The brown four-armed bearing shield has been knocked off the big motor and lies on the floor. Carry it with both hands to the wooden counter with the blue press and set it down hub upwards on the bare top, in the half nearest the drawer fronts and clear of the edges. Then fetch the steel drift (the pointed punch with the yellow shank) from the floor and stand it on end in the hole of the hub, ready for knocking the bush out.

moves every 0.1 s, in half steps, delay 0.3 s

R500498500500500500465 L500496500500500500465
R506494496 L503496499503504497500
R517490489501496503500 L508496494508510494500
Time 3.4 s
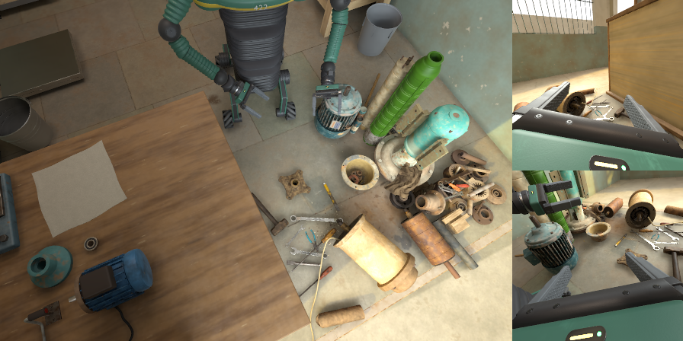C568 R511821469580550468465497407110e409725502 L587806450489507401405529512110e598736561

R534484482502494507500 L516494491514518490500
R547480474501492509500 L525494488522526486500
R554476472501490509500e525504483 L529492489525530483500
R555476475502488511500e546474442 L530490493526532481500
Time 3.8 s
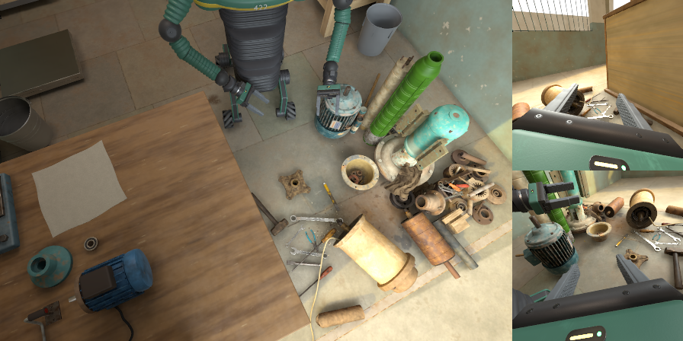C568 R514820467580552470466497406075e410725501 L588806449485511402407531518075e600734560

R560474479502488511500e568440407 L530490498526532481500
R566470481502490511500 L535488502527534482500
R570470486502490511500 L537488509530534481500
R575468492502490511500 L538484518531536479500
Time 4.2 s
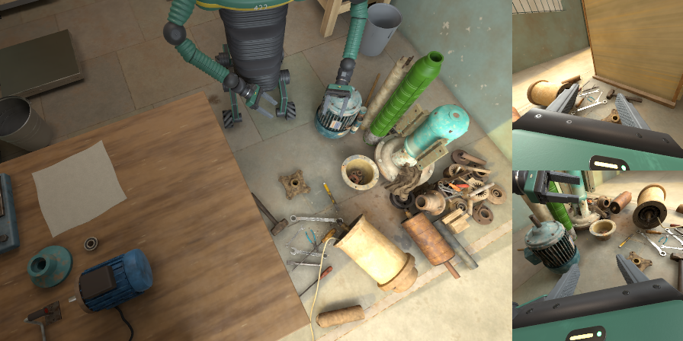C568 R525816461578558477474497404075e416724496 L595804447467531411417536543075e612720552

R577468499502488511500 L534484529531538479500
R576468507502488511500 L532484536531538479500
R573468515504488512500 L527486545532536479500
R572468523504488512500 L523486550533536478500
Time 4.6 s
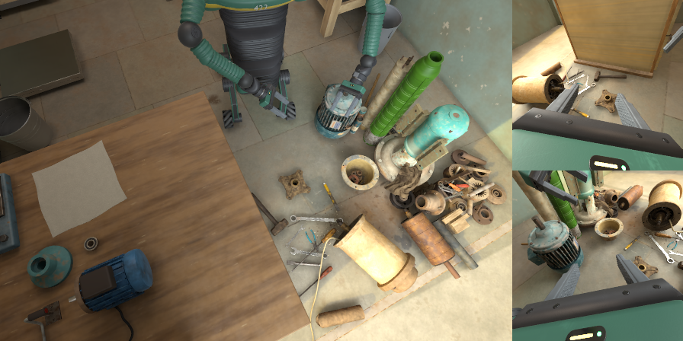C568 R541810459575565484482497402075e436708477 L603803449453554430437535570075e617701536

R571468529502488511500 L519488555531538477500
R569470532502488513500 L516490558531538479500
R566472536502488513500 L514490558532536481500
R559474537502490511500e586454521 L511490555529534483500
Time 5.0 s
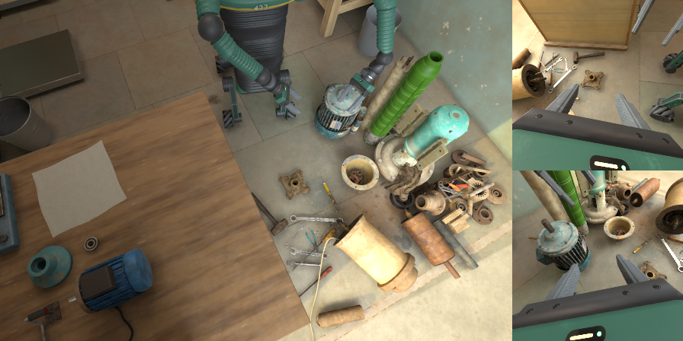C568 R557804463570571493491498400075e458695472 L608800458448574458463524590075e615687523

R550478534501492509500e571468522 L509492548525530483500
R535482527502492507500e547478518 L503494539519522488500
R523488519 L501494528513516492500
R510494508499498502500
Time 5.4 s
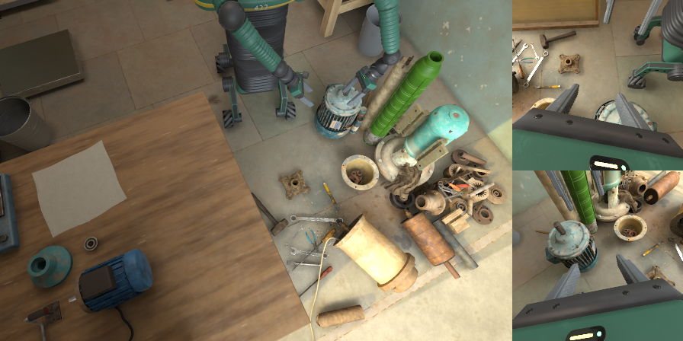C568 R570799470564577499499499400075e478685474 L612798469452587488488508599075e609679513

L498498506
R497496501
hold
hold
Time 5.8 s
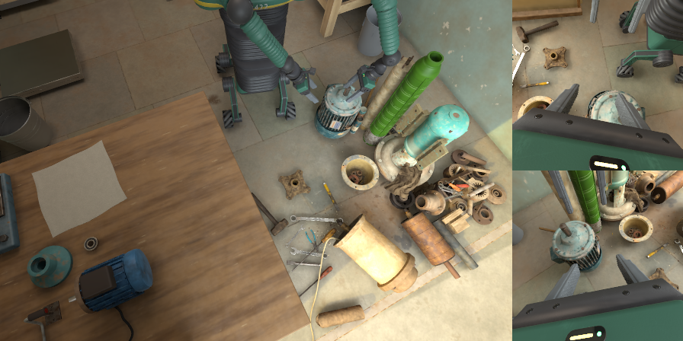C568 R575798473562579501502500400075e485681477 L613798474456590499498500600075e605676509

hold
R499496502 L497496501
R499494502 L497494501
R497492501 L497492501
R497494501
hold
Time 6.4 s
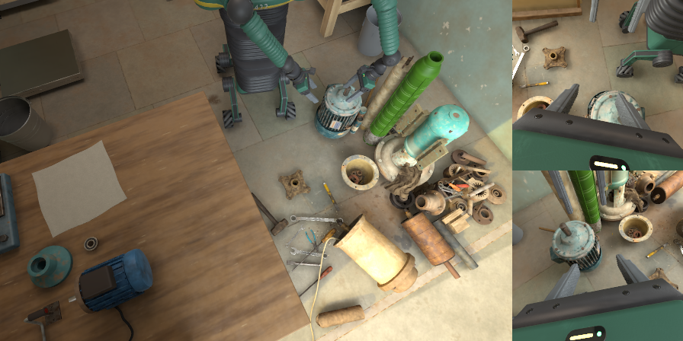C568 R574798473562579501502500400075e485681477 L612798474456590499498500600075e605676509

hold
B501500498
B507503490
B517507476
B527511461
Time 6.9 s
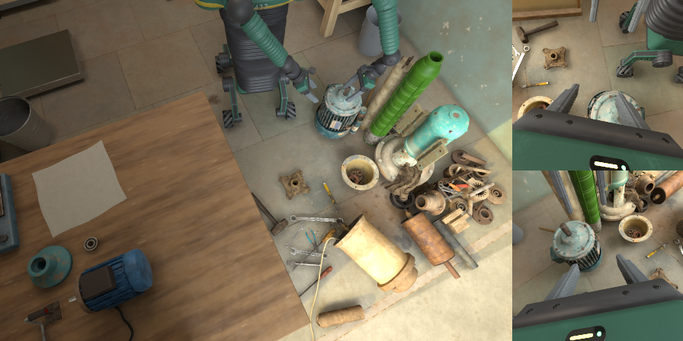C568 R574797473562579501502500400075e485681477 L612798474456590499498500600075e605676509

B535513448
B542515438
B547516432
L497496501 B549516430
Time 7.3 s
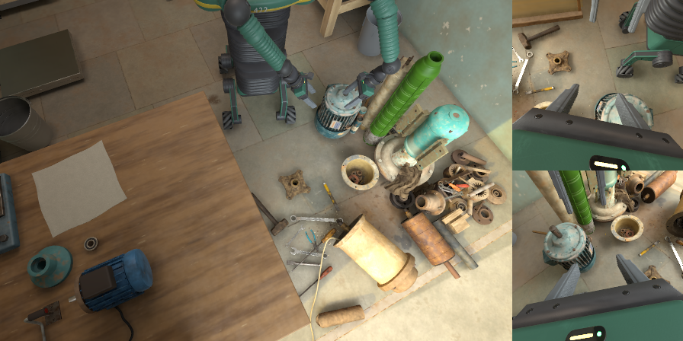C568 R571797462562579497495500400075e483681472 L609797460456590502505501600075e605676495

B547516431
B543515436
B538514445
R499494504500500500500 B530511456
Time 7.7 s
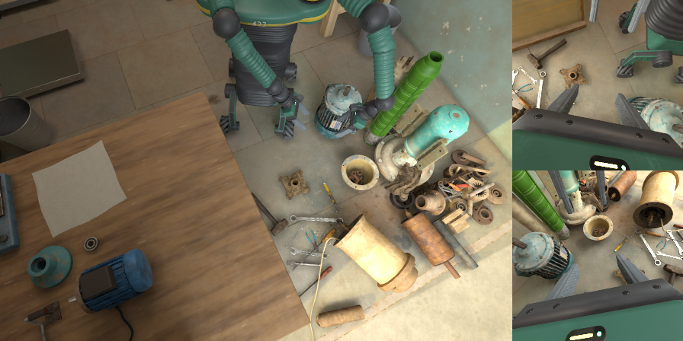C568 R557797430560579485475500403075e472681458 L594798420457590511525500597075e597676456

B520508470
B509504485
hold
hold
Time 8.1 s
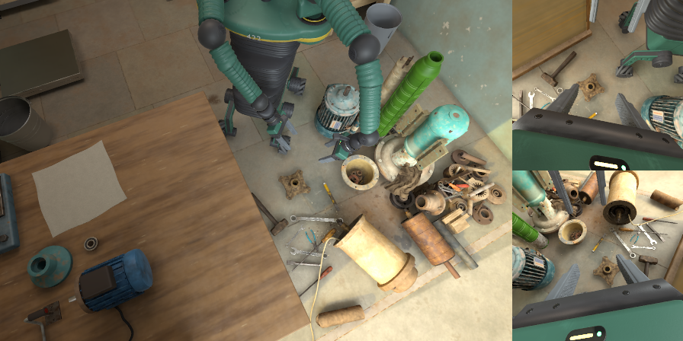C568 R540797406556579475459500409075e461681448 L575798390460590518541500591075e584675425

hold
hold
hold
hold
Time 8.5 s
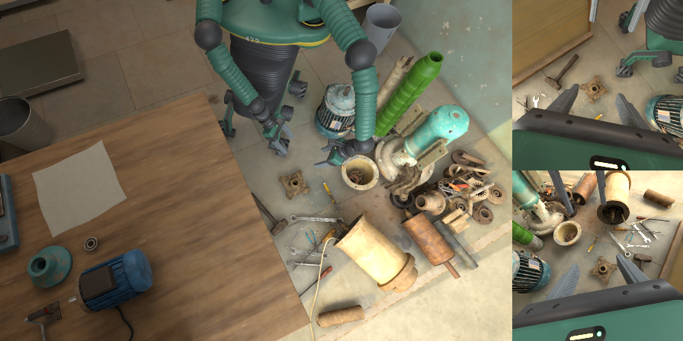C568 R537797403556579473457500410075e459680447 L572797386460590519543500590075e581675421

hold
hold
hold
R499500502 L499500502
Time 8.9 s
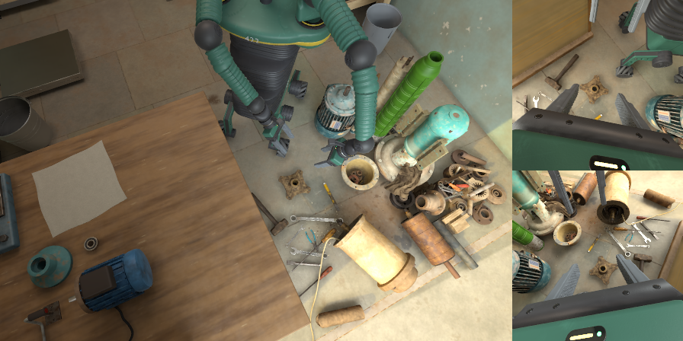C568 R537797403555579473457500410075e460681447 L572798386460590519543500590075e581676421

R499508502e500514500 L499506502e500516500
R499516502 L499514502
R499522502e500528500 L499522502e500528500
R500524500e500532500 L499526502e500534500
R499534502e500540500 L499534502e500542500
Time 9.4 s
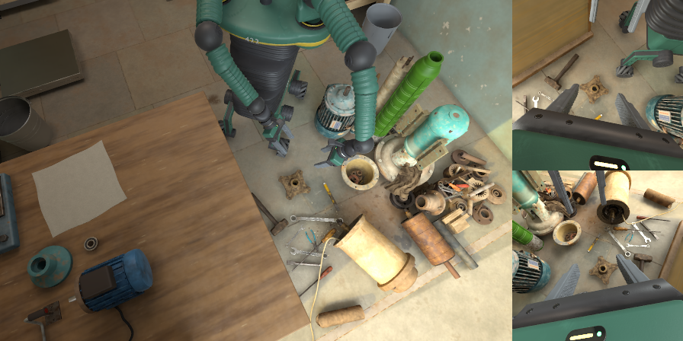C568 R537799403555579473457500410075e460682447 L572799386460590519543500590075e582677421

R499538502e500544500 L500538500e500546500
R499546502e500552500 L499546502e500554500
R500550500e499556502 L499550502e500558500
R499546502e497554501 L499546502e500554500
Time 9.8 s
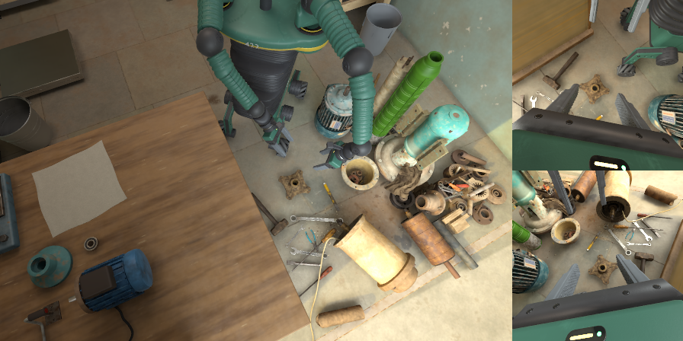C568 R537806403555579473457500410075e460688447 L572806386460590519543500590075e582683421

R499542502e497548501 L499542502e500550500
R499540502e500546500 L499538502e498546499
R499542502e503546499 L499540502e500548500
R499542502e500548500 L498540499e500550500
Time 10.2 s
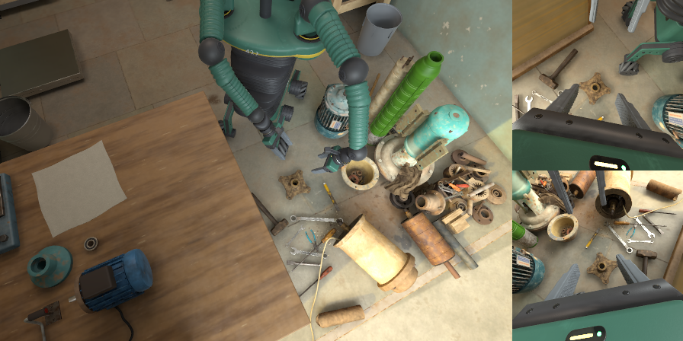C568 R537816403555579474457500410075e460699447 L572817386460590519543500590075e582694421

R499542502e500548500 L500540500e500550500
R500540500e500548500 L499540502e498550499
R500538500e500544500 L499540502e500546500
R499540502e500546500 L499540502e500548500
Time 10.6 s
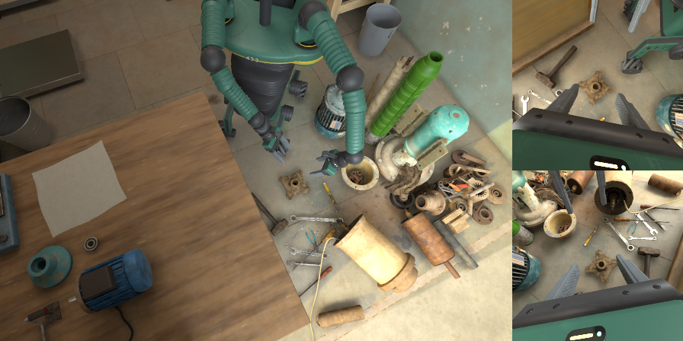C568 R537826403555579474457500410075e460708447 L572826386460590519543500590075e582703421

R499540502e500544500 L499538502e500546500
R499540502e500546500 L499540502e500548500
R500538500e500546500 L500540500e500548500
R500542500e500548500 L500542500e500550500
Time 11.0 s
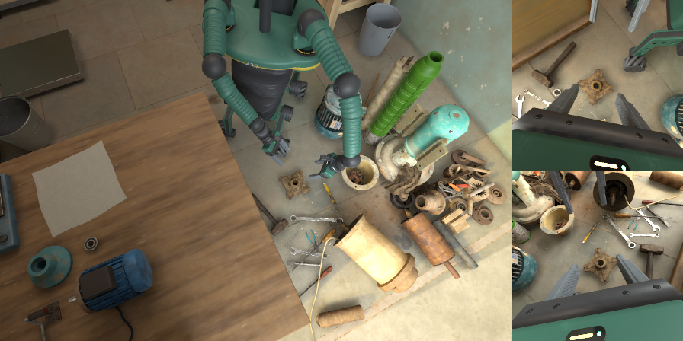C568 R537835403555579474457500410075e460718447 L572836386460590519543500590075e582713421

R500544500e500550500 L499544502e500552500
R499542502e500548500 L499542502e500548500
R499542502e500548500 L499542502e500550500
R497540501e500546500 L500538500e500548500
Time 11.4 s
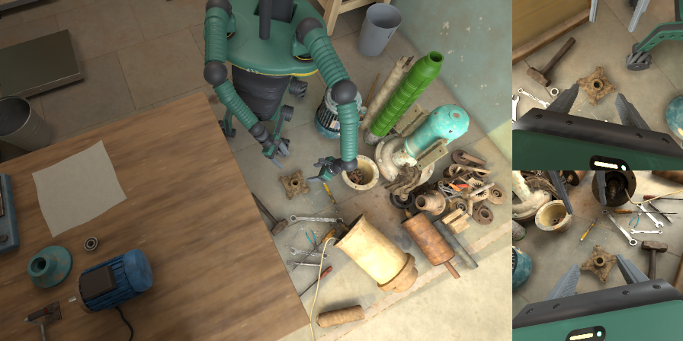C568 R537845403555579473457500410075e460727447 L572845386460590519543500590075e582722421

R499540502e500544500 L500538500e500546500
R500540500e500546500 L499540502e500548500
R500544500e500550500 L499544502e500550500
R500544500e500550500 L500542500e500550500
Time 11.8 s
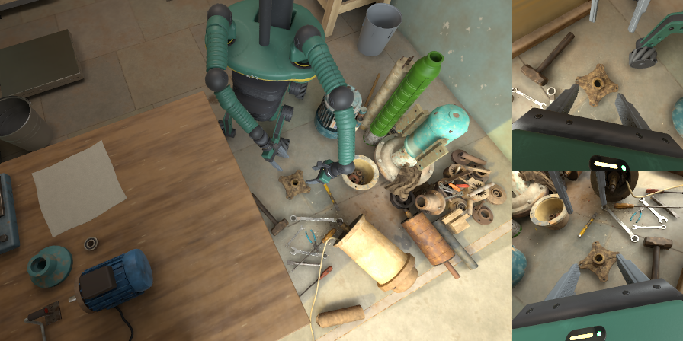C568 R537854403555579474457500410075e460737447 L572854386460590519543500590075e582732421

R499542502e500548500 L500542500e498550499
R499542502e500546500 L499542502e498550499
R500542500e500546500 L497540501e500548500
R500544500e500550500 L500542500e500550500
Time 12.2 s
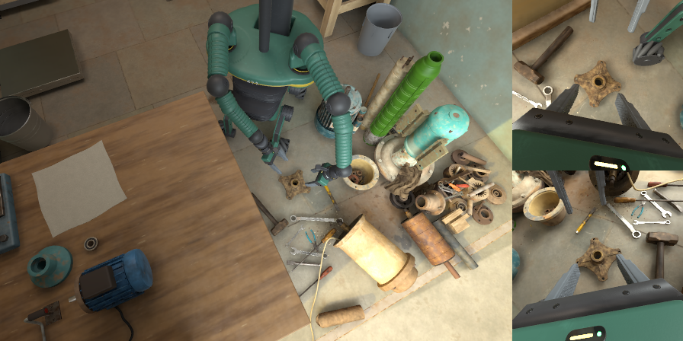C568 R537864403555579474457500410075e460746447 L572864386460590519543500590075e582741421

R499544502e500550500 L500544500e500552500
R499544502e500550500 L499544502e500552500
R500542500e500548500 L499542502e500548500
R500542500e500548500 L500542500e500550500
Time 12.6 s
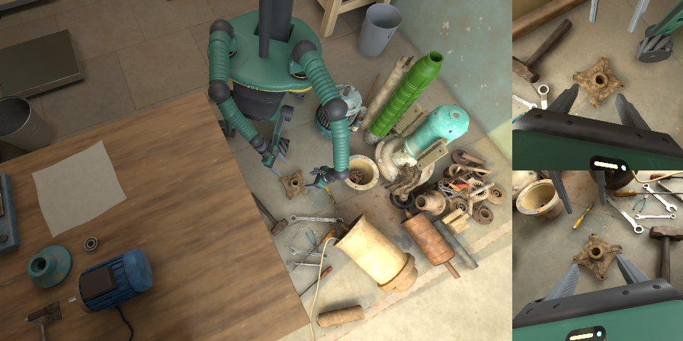C568 R537873403555579473457500410075e460756447 L572874386460590519543500590075e581751421

R499542502e500548500 L500542500e500550500
R499538502e500544500 L500538500e500546500
R500536500e500542500 L499536502e500542500
R500536500e500542500 L499536502e500542500
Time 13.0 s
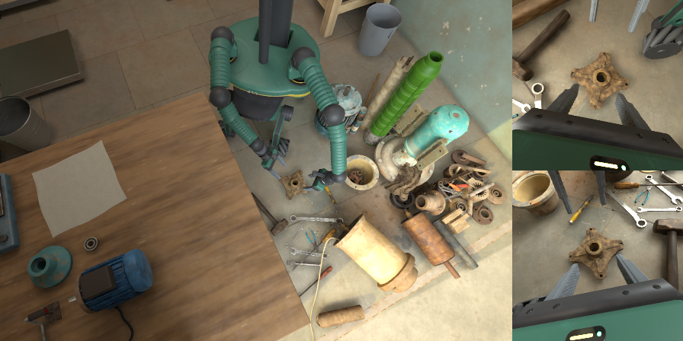C568 R537883403555579474457500410075e460766447 L572884386460590519543500590075e581761421

R500534500e500540500 L500534500e500540500
R500528500e500534500 L500528500e501536498
R499522502e500528500 L500522500e501528498
R499516502e500522500 L500514500e501522498
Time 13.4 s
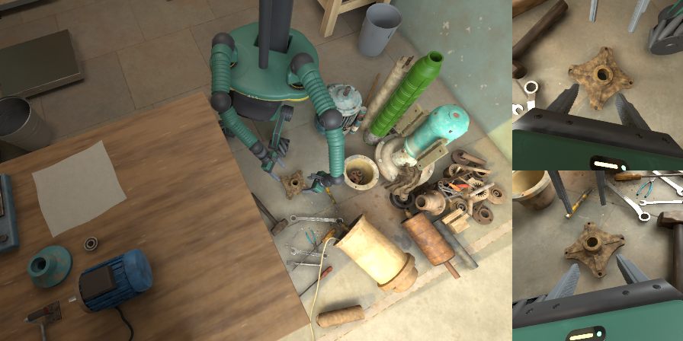C568 R537892403555579474457500410075e460774447 L572892387460590519543500590075e582769421

R500510500e502514501 L500508500e501516498
Re500510500
hold
hold
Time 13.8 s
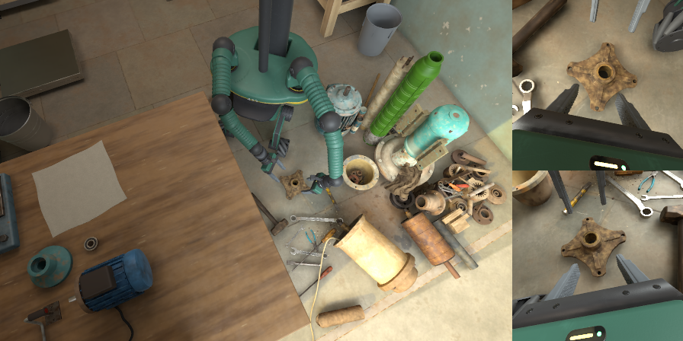C568 R537897403555579473457500410075e460780447 L572897386460590519543500590075e582775421

hold
hold
R510516501500498500500 L509518503500498500500
R518536502 L519538507
R520554503500496500500 L523554508500496500500
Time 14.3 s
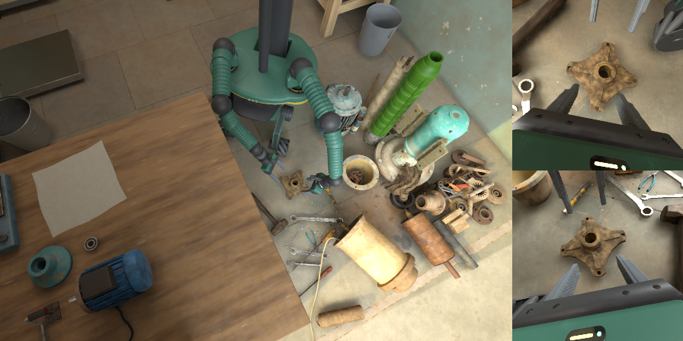C568 R537897403555579473457500410075e460781447 L572897386460590519543500590075e582776421

R518556502 L519554507
R510550501498498499500 L513550505499496497500
R504540499 L508542503
R501534498 L504534501
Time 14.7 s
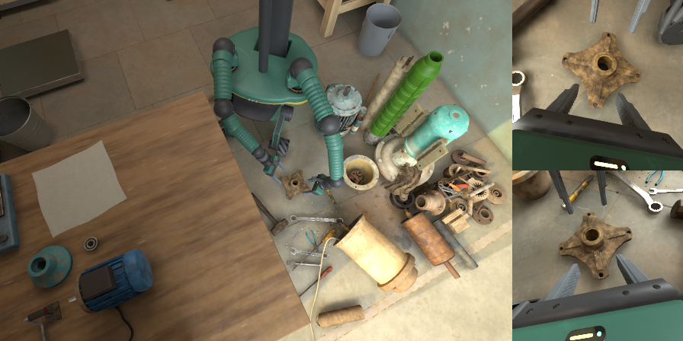C568 R541905403556579475459500409075e461789448 L575906387459590518541500591075e583783422

R500530500 L500530500500500500500
R499518502 L500518500
hold
hold
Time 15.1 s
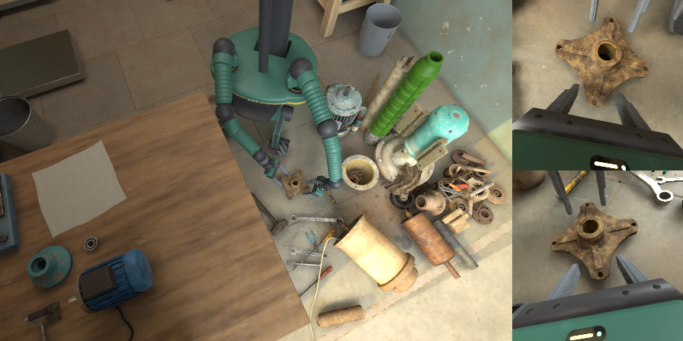C568 R542915403556579475460500409075e462801451 L577915388460590518540500592075e583794424

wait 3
R500496500 L500496500
R503496499 L501496498
hold
hold
